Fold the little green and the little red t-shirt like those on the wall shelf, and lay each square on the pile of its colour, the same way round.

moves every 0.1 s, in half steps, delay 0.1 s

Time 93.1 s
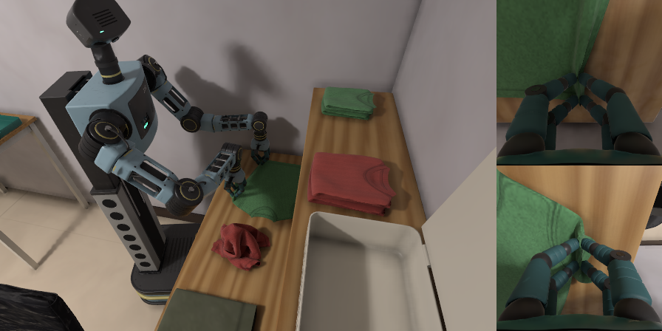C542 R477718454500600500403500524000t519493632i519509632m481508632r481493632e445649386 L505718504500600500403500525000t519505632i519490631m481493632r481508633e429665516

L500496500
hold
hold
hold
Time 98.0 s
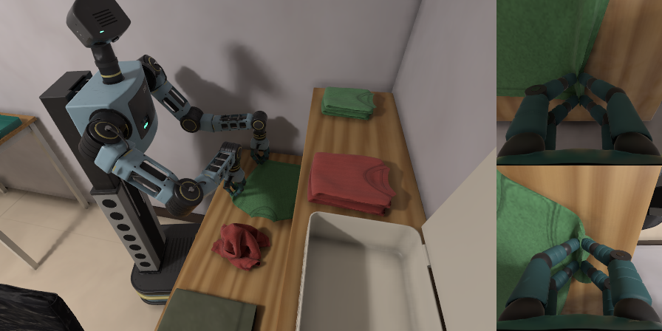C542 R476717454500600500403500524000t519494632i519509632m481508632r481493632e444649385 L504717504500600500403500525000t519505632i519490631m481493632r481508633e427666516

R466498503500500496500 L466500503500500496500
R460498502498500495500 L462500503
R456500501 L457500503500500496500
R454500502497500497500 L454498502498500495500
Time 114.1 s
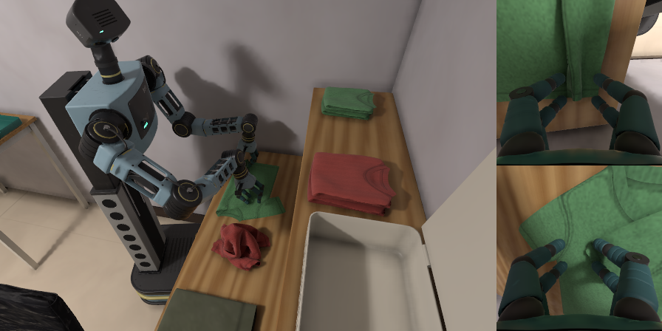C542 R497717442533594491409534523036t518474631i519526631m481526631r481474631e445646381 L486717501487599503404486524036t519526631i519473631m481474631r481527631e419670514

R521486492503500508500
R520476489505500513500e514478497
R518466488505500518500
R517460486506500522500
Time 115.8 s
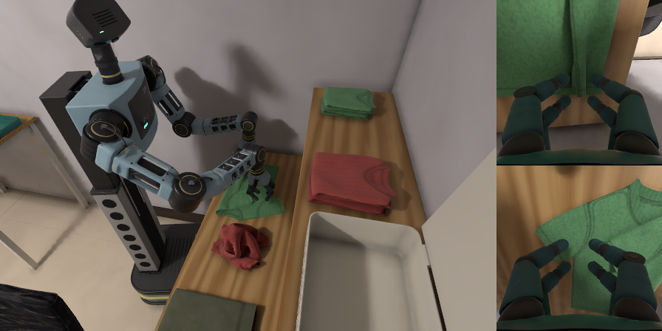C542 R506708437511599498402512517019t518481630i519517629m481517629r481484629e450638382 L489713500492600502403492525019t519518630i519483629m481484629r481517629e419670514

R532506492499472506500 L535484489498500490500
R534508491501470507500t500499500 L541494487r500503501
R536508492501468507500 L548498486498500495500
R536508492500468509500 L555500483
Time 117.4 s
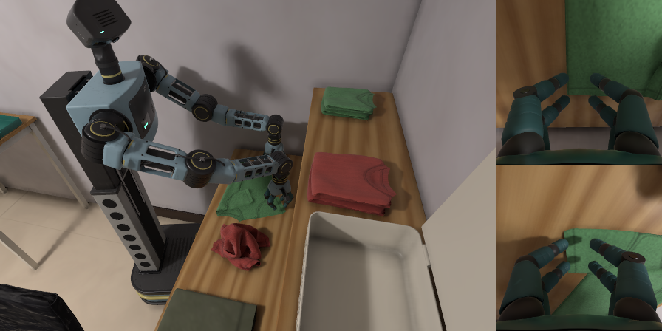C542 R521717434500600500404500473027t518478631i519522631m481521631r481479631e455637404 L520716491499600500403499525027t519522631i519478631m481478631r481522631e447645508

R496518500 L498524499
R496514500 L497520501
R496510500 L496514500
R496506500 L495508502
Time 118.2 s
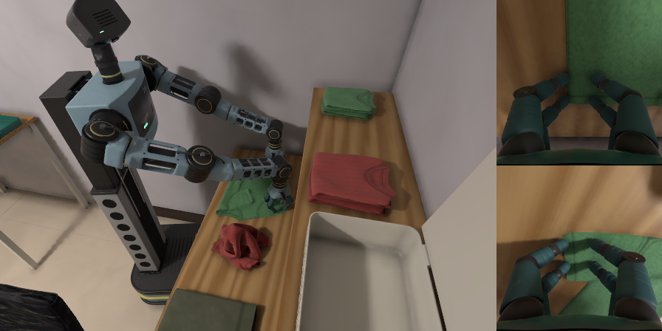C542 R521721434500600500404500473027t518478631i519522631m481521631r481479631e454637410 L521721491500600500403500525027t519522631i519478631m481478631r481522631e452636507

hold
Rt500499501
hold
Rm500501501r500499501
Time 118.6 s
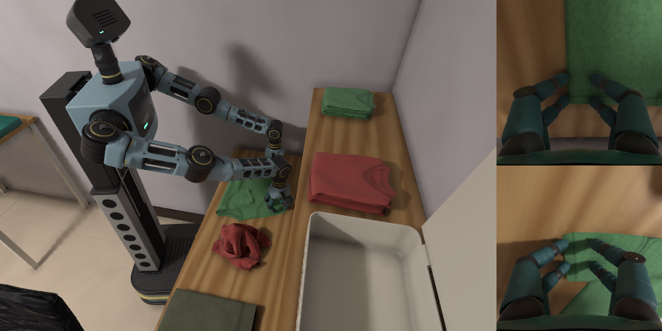C542 R521721434500600500404500473027t518478631i519522631m481522631r481478631e454637410 L521721491500600500403500525027t519522631i519478631m481478631r481522631e451637507

hold
Lt500501500
R492502499t500505500i500496500m500495500r500505500 L495500502t500495500i500505500m500505500r500496500
R490502498r500506500 L492500503e485528504
R486502496t500506500i500496500m500495500 L489500504m500505500r500496500e478542506
R486502496t500505500i500496500m500495500r500506500 L488500503t500495500i500505500m500505500r500496500e475546507
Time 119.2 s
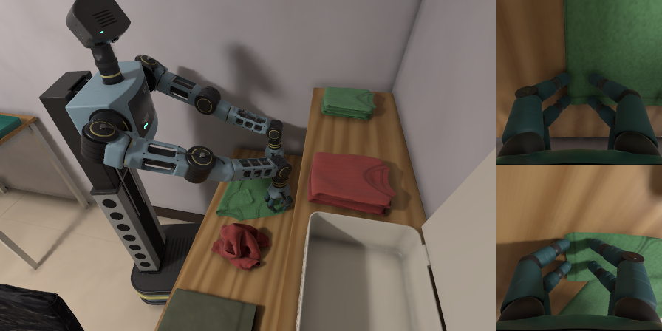C542 R521721434500600500404500473020t518482631i519519631m481519631r481482631e454638407 L520721492500600500403500525019t519518631i519482631m481482631r481519631e450640507

R486502496t500505500i500496500m500495500r500506500 L486500503t500495500i500505500m500505500r500496500e480534506
R486502496t500505500i500496500m500495500r500506500 Lt500495500i500505500m500505500r500496500
Rt500505500i500496500m500495500r500506500 L488500502t500495500i500505500m500505500r500496501
R488502497t500505500i500496500m500495500r500505500 L488500502t500495500i500505500m500505500r500496501
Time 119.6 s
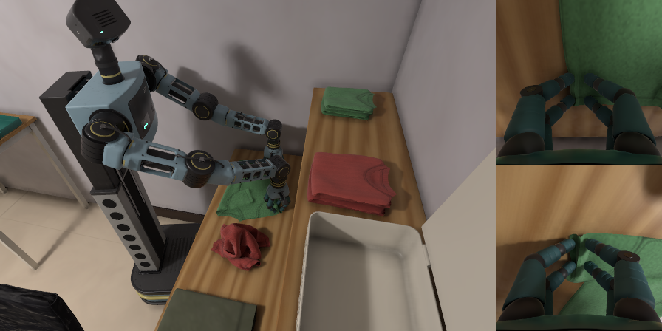C542 R519721434500600500404500473010t518488631i519514631m481513631r481488631e454638404 L519721492500600500403500525009t519512631i519487631m481487631r481514631e447645508

R489502495t500505500i500496501m500495500r500506500 L488502503t500495500i500505500m500505500r500496500
R489502495t500505500i500496501m500495500r500506500 Lt500495500i500505500m500505500r500495500
R489502495t500505500i500496500m500495500r500506499 L490502502t500495500i500505500m500506500r500495500
Rt500506500i500495500m500494500r500507499 L490502502t500495500i500505500m500506500r500495500
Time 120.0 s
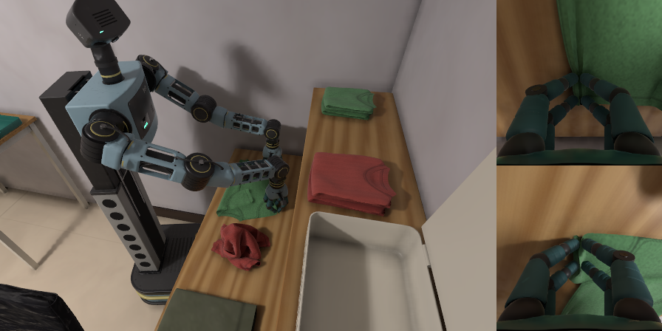C542 R518721433500600500404500473001t518493632i519510632m481509632r481492632e454639401 L518721492500600500403500525000t519507631i519491631m481491632r481509631e445648508

R493502497t500505499i500494499m500493499r500503499 Lt500494500i500506500m500507499r500494500
Rt500503499i500497499m500497499 Lt500494499i500503499m500504498r500493499
Rt500514493i500481491m500482491r500520490 Lt500497499r500495499
Rt500523486i500468480m500469479r500534478 Lt500487493i500521490m500521490r500482491
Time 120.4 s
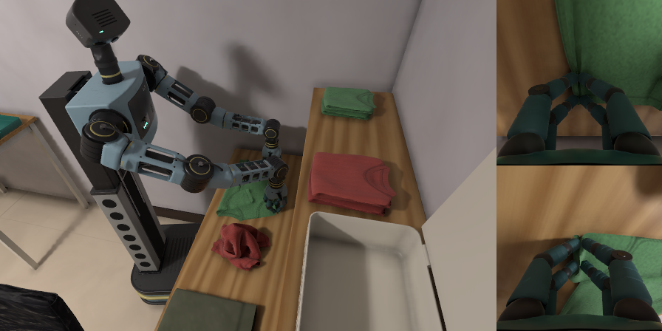C542 R518720433500600500404500473000t518494632i519510632m481508632r481492633e454639400 L517720492500600500403500525000t519505633i519490633m481491633r481507633e444649509

R494502499t500529480i500459470m500460469r500542468 L495502502501500498500t500478487i500534479m500535479r500469480
R489496500498502499500i500460470 L493498501499500497500t500472481i500543468m500543467r500461469
R485492500499502497500 L489494504500500496500
R482488501499504497500 L488492503498500495500
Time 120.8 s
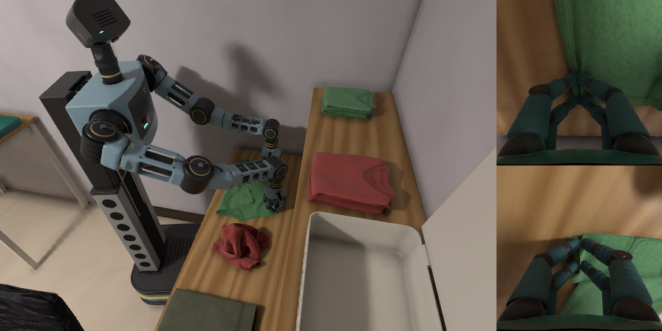C542 R517720433501600500404501474000t518495632i519510632m481508632r481492633e453639398 L517720492501600500403501525000t519502631i519492632m481493633r481507632e442651509

R482484501500504496500 L488490503498500495500t500475482
R482482501500504496500 L486488503498500495500
R486486503 L488488503
R490492502
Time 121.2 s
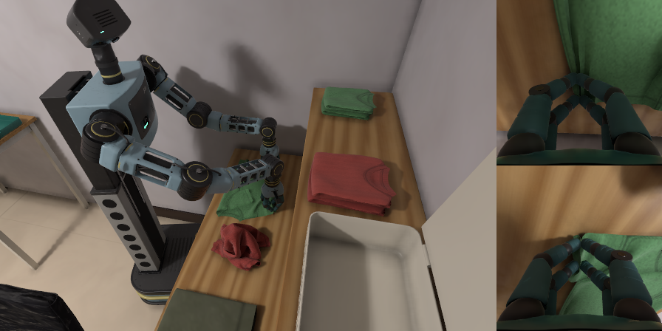C542 R515718433503600499403503476000t518495632i519510632m481508632r481492633e453639392 L515718493504600499403504525000t519501630i519492632m481494632r481507632e438656510

L495496502501500498500
Lt500475483m500538469
hold
hold
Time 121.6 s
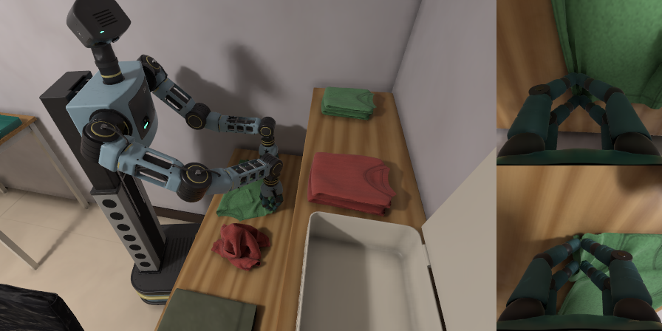C542 R514717433503600500403503476000t518495632i519510632m481508632r481492633e453639391 L515718493505600499403505525000t519501630i519492632m481496632r481505631e437657510

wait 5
R493492501499504497500 L497498501499500497500
R488486502500506496500 L496496500498500495500
R484478502499512493500 L493494501498500490500
R477472503500518491500 L490492502497500488500
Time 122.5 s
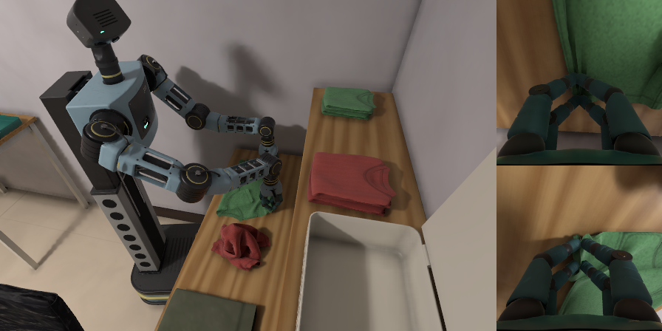C542 R513716434505600499403504478000t518495632i519510632m481508632r481492633e452639389 L515718493507600498403507525000t519501630i519492632m481496632r481505631e435659510

R471466507498522488500 L490492502496500483500
R466466507499524487500 L489492504495500482500
R464468508500526485500 L489494504495500481500
R464474508500526485500 L488496503494500480500
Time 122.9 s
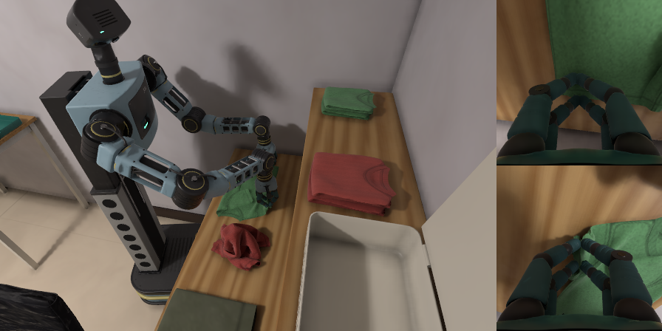C542 R509711435512599498401511490000t518495632i519510632m481507632r481492633e450638381 L514717493516599496404516524000t519501630i519492632m481496632r481505631e429664511

R464482508498526484500 L488498503494500478500
R461488509498526484500 L488498503494500478500t500499499i500510496m500506497r500494497
R458490512499526482500 L488498503494500478500t500501499i500507496m500504497r500496497
R455492513497528481500 L488500503494500478500t500501499m500503497r500496497
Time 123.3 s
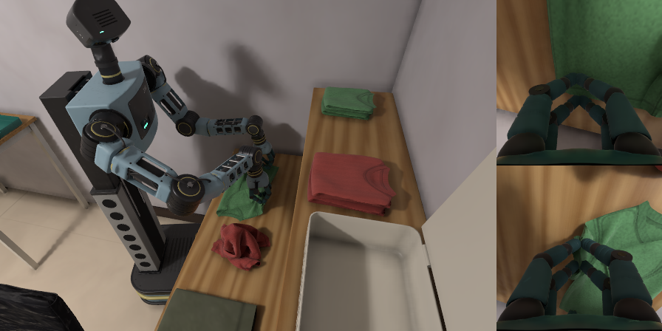C542 R503708436521598495402521505000t518495632i519510632m481507632r481492633e448638377 L513716493528596493407529524000t519503631i519492632m481495632r481506632e421669513

R455494513498528480500 L488500503495500476500t500498498i500508496m500506496r500494496
R454496515496528479500 L488500503493500475500t500498498i500506497m500505497r500495497
R454496515496528479500 L488500503493500475500t500498499m500504498r500496498
R456496516495530481500 L489500504492500477500
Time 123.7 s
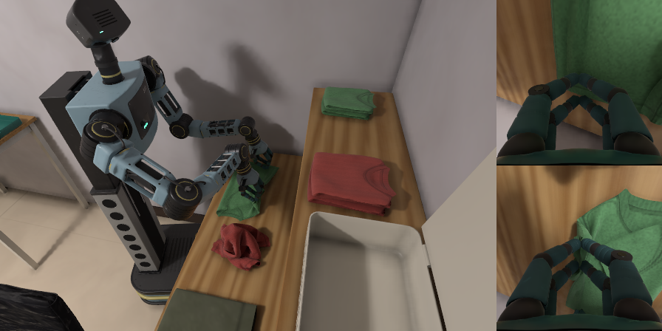C542 R496707438531594489408533520000t518495632i519510632m481507632r481492633e446641376 L511716494541591490412542523000t519505630i519493631m481494631r481507631e412673514

R457502514495530482500 L489502504494500478500t500498499
R456510516494532484500 L490504502494500478500i500505498
R456518516492534483500e502520536 L490506502494500478500
R453524517493536482500e507516544 L490506502495500476500t500498499
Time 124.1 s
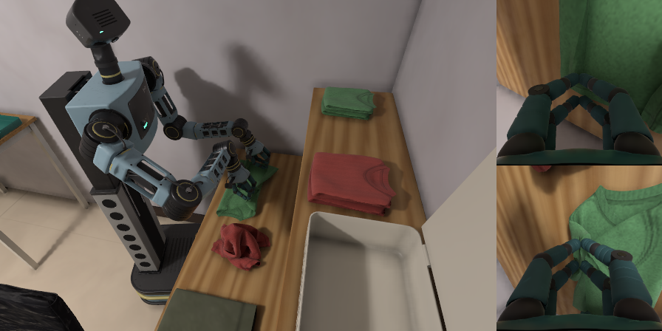C542 R489708440538590480417543535000t518495632i519510632m481507632r481492633e446645380 L510716494552584487418554521000t519506630i519493631m481494631r481507631e405675516

R453528517493536482500e512510549 L490510502495498476500
R456532516493536482500e511510555 L490510502494500478500r500496498
R459532513492534483500e511508555 L490510502495500481500
R465530511493530486500e510504552 L490508502495500482500m500504498
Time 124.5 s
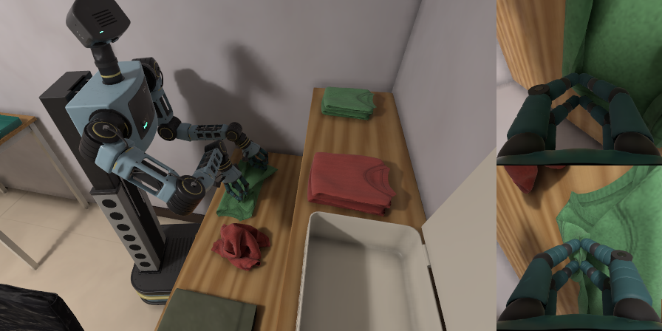C542 R482713442542585468431553549000t518495632i519509632m481507632r481492633e448646389 L509718494562576484426564519000t519506630i519493631m481494631r481507631e398676517

R472524510495522491500e508502543 L493506501496500485500i500504498
R480518506496516494500e505500533 L495506502t500491497i500511494m500512494r500489495
Lt500482491i500526484m500526484r500475485
Lt500474484i500537472m500537472r500464473
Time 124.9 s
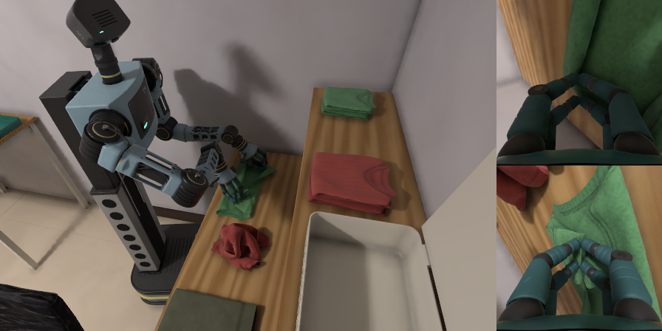C542 R478717444542581460441558556000t517495632i519509632m481507632r481492633e449647395 L508719495568571483431570517000t519505630i519493631m481495630r481506630e395677518

L498500499t500474483i500538470m500537471r500464472
hold
Lt500475484r500464472
hold
L498498499m500537471
Lt500474484i500539470r500463472
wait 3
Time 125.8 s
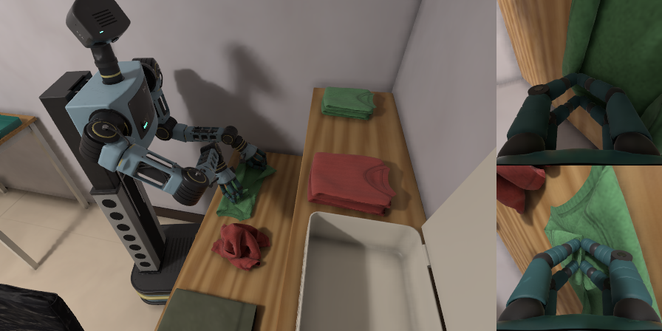C542 R477717444542581459441558556000t517495632i519509632m481507632r481492633e449647395 L508719495568571483431570517000t519501630i519492632m481496631r481506631e395677518

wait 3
L498494499502502501500t500476484i500540470m500537471
L498490499505504504500t500486490i500529480m500526482r500474482
L498482499509506510500t500507499i500504495m500501496r500498496
L498476499513508516500t500520501i500485499m500481500r500517500
L501472498515512522500t500519502i500482501m500479501r500519501
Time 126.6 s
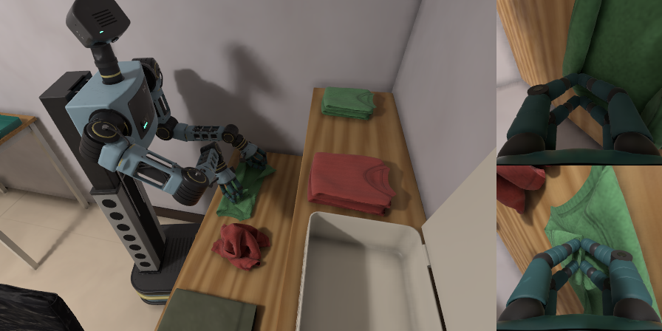C542 R477717444542581459441558556000t517495632i519509632m481507632r481492633e449647395 L508717495564575484428566522001t519509630i519492630m481493630r481509629e397676519

L502470496518514523500t500516502i500483502
L502476496517516525500
L499480497517516525500t500503500i500496500
L501488498516516524500m500499500
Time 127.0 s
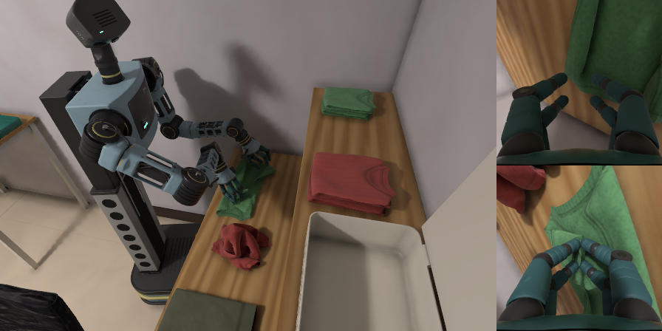C542 R477717444542581459441558556000t517495632i519509632m481507632r481492633e449647395 L508713494552584487423553535033t519525632i519475632m481475631r481524631e405675519

L502492496514516523500
L505496493514516523500
L507498494514518523500
L510498491513520525500
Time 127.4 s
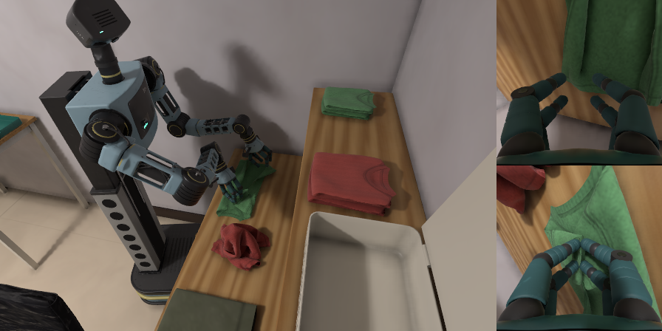C542 R477717444542581459441558556000t517495632i519509632m481507632r481492633e449647395 L509713494539592490420539546034t519525631i519475631m481475631r481525631e414673519

L512498492512522527500
L513498490512522527500
L512498492513522525500
L512498492513522525500
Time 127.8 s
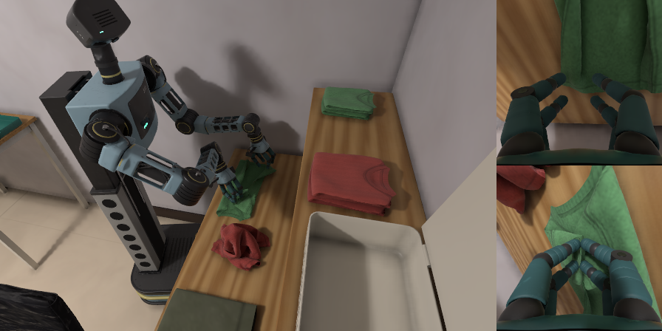C542 R477717444542581459441558556000t517495632i519509632m481507632r481492633e449647395 L511713492523597493422523559034t519525631i519475631m481475631r481525631e425667518

L512500492511520524500
L512500492510520522500
L509500493507518518500
L506502496506514516500
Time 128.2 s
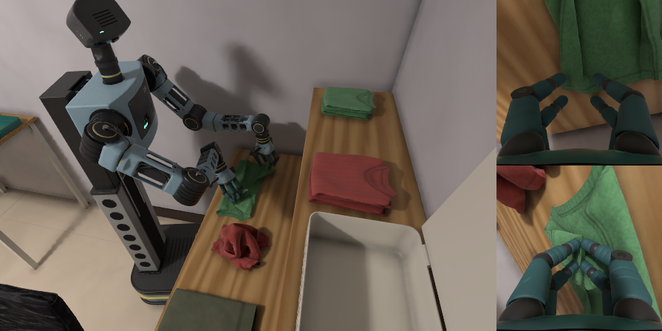C542 R477717444542581459441558556000t517495632i519509632m481507632r481492633e449647395 L513714491509600497428509568034t519525631i519475631m481475631r481525631e434661515

L503502497505512513500
L502506496505508509500
L501512498502506505500
L498518499502506505500
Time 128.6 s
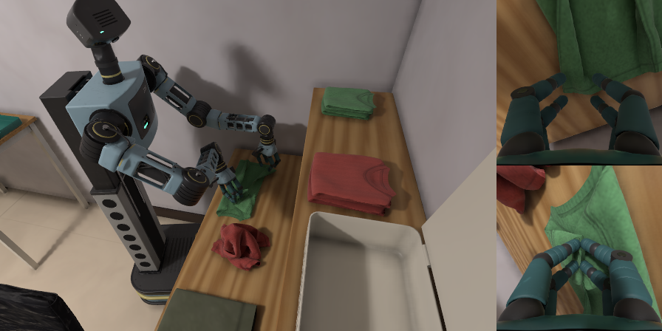C542 R477717444542581459441558556000t517495632i519509632m481507632r481492633e449647395 L513715491502600500431502573034t519525631i519475631m481475631r481525631e439656514

L497522501
L497524501501504503500
L498522499
L498516499
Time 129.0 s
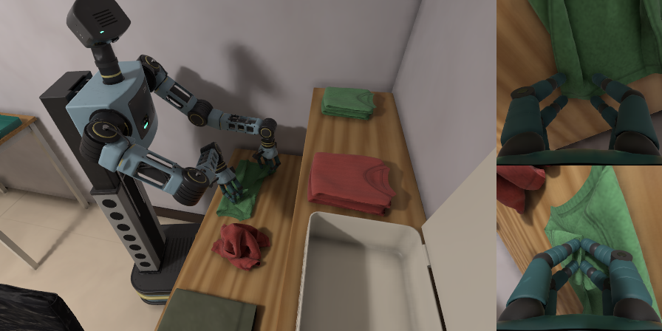C542 R477717444542581459441558556000t517495632i519509632m481507632r481492633e449647395 L513719491500600500433500574034t519525631i519475631m481475631r481525631e440655513

L498510499
L497506501500500500500
L497504501
hold
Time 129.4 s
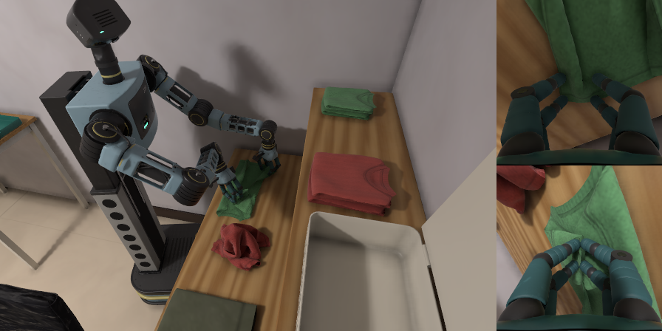C542 R477717444542581459441558556000t517495632i519509632m481507632r481492633e449647395 L514721491500600500433500574034t519525631i519475631m481475631r481525631e440654512

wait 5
Lt500501500
Lt500494500i500506500m500506500r500495500
L495500502
L494500504i500506500m500506500r500495500
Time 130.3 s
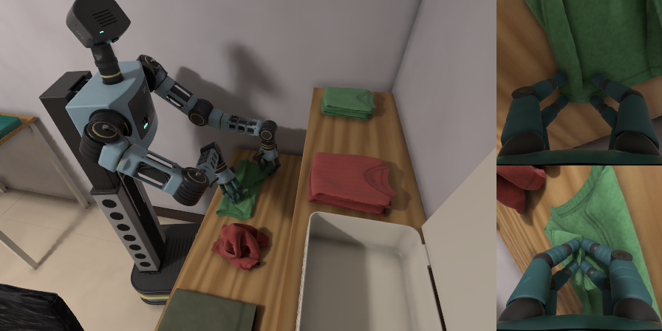C542 R477717444542581459441558556000t517495632i519509632m481507632r481492633e449647395 L513721491500600500433500574026t519521631i519478631m481479631r481522631e441654512

L494500504t500494500i500506500m500506500r500495500
L494500504t500494500i500506500m500506500r500495500
L494500504t500494500i500506500m500506500r500495500
L494500504t500494500i500506500m500506500r500495500
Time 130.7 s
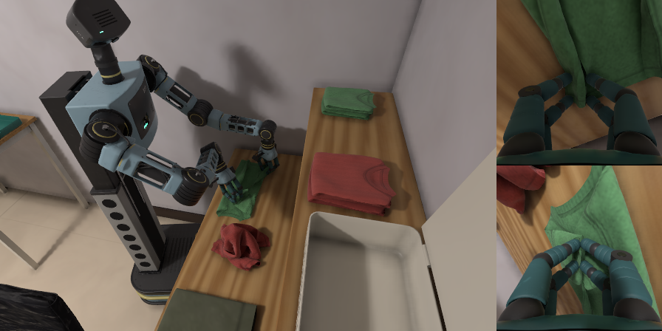C542 R477717444542581459441558556000t517495632i519509632m481507632r481492633e449647395 L513721491500600500433500574014t519514631i519485631m481485631r481517631e440655513

Lt500494500i500506500m500506500r500495500
L494502504t500494500i500506500m500506500r500495500
Lt500494500i500506500m500506500r500495500
L494502504t500493499i500507499m500506499r500495500
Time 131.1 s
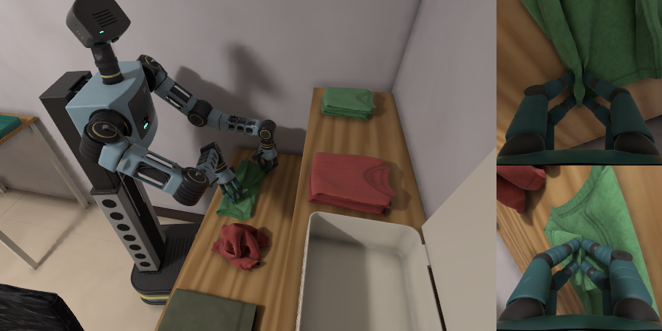C542 R477717444542581459441558556000t517495632i519509632m481507632r481492633e449647395 L512721492500600500433500574003t519508632i519489632m481491632r481512631e439656513

L496502505t500493499i500508499m500506499r500495500
L496502505t500498499i500504499m500507499r500494500
L496502505i500504498m500507499r500493499
Lt500496499i500506498m500504499r500497499
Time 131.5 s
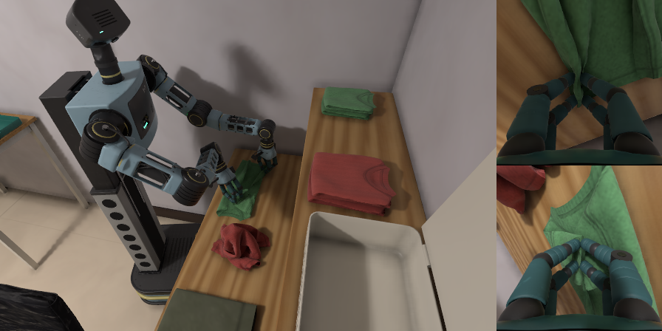C542 R477717444542581459441558556000t517495632i519509632m481507632r481492633e449647395 L512720492500600500433500574002t519507632i519489633m481492633r481510633e439656514

Lt500487494i500520491m500517491r500483492
Lt500478487i500533480m500531479r500470481
Lt500471481i500542468m500540468r500460470
L497502503r500461470
L494500504499498497500
L494496504498494495500
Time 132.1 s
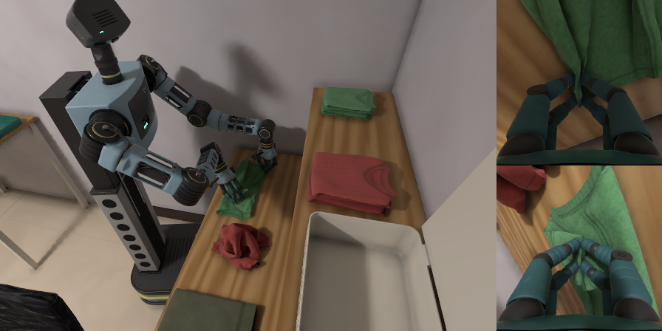C542 R477717444542581459441558556000t517495632i519509632m481507632r481492633e449647395 L512720492501600500433501574000t518506632i519490632m481493632r481509632e438657514

L494492504496490489500
L494488504496488485500
L494484504495486481500
L494484504494484480500
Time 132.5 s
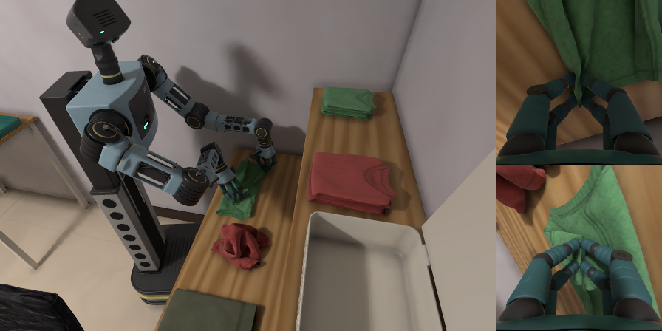C542 R477717444542581459441558556000t517495632i519509632m481507632r481492633e449647395 L511719493508600498429508570000t518506632i519490632m481493632r481509632e433661516

L494486504492484479500
L494490504492482479500
L492494503491482476500
L491498505491482476500
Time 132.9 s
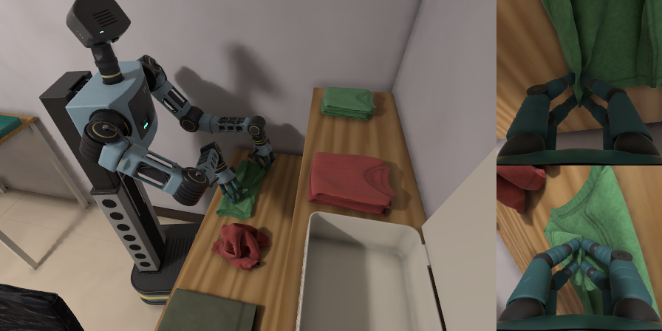C542 R477717444542581459441558556000t517495632i519509632m481507632r481492633e449647395 L511717493521598495424520562000t518506632i519490632m481493632r481509632e426667518

L491500505489482476500
L489500504487482475500
L489500504487482475500
L489500504487484475500
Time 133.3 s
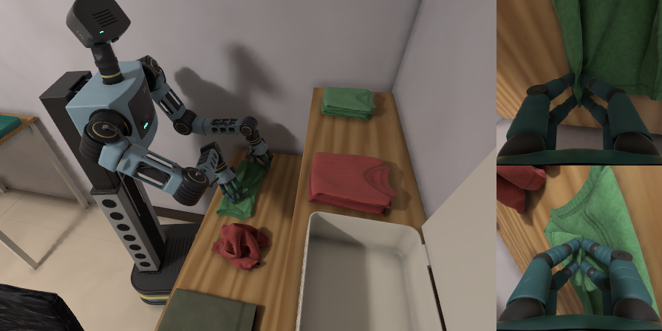C542 R477717444542581459441558556000t517495632i519509632m481507632r481492633e449647395 L510717494535593491422535552000t518506632i519490632m481493632r481509632e417671520

L491500505487484475500
L490502502485486474500
L490502502485486474500
L490504502485486474500
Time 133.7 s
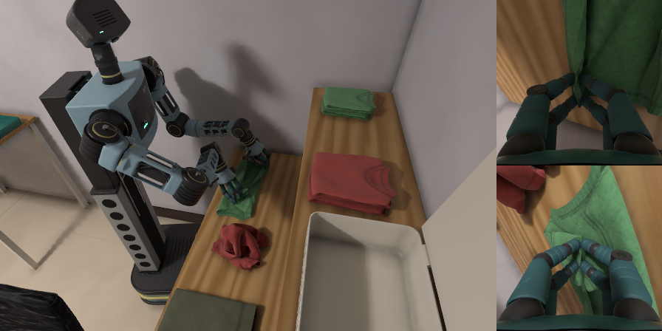C542 R477717444542581459441558556000t517495632i519509632m481507632r481492633e449647395 L509717494549586487424550542000t518506632i519490632m481493632r481509632e408675521

L492504503485488474500e448510495
L492506503485488474500
L492508503484490476500
L492508503487490479500
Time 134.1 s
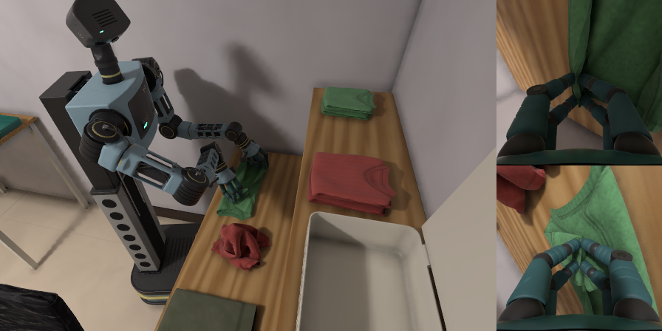C542 R477717444542581459441558556000t517495632i519509632m481507632r481492633e449646395 L508718495562577484430564532000t518506631i519490633m481493632r481509632e399676520

L493506501489492484500
L495504502494494489500
hold
hold
